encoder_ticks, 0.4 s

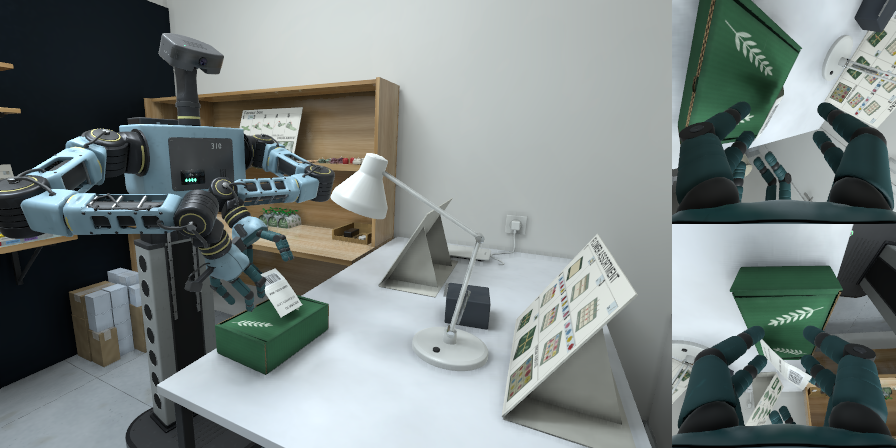R joints 61 50 -70 99 94 -73 -145, 466 -131 897, -6 47 -88, -99 -13 0, 39, tips 19 -28 131, 19 28 131, -19 28 131, -19 -28 131. L joints 72 7 -95 110 32 -108 -47, 430 -22 928, 65 17 -74, 58 52 62, 69, tips 18 43 131, 19 -43 131, -19 -43 131, -19 42 131. Torso joints 703. Base. Camera 1084 -568 1212, -63 75 -21, 77 64 1
2739,2622,1251,3175,3121,1220,394,39,19,-28,131,19,28,131,-19,28,131,-19,-28,131,2863,2131,972,3302,2413,814,1510,69,18,43,131,19,-43,131,-19,-43,131,-19,42,131,703,0,0,2048

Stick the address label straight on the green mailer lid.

2739,2613,1249,3171,3116,1222,399,30,19,-23,131,19,23,131,-19,23,131,-19,-23,131,2840,2132,948,3284,2372,837,1550,70,19,43,131,19,-43,131,-19,-43,131,-19,43,131,703,0,0,2048
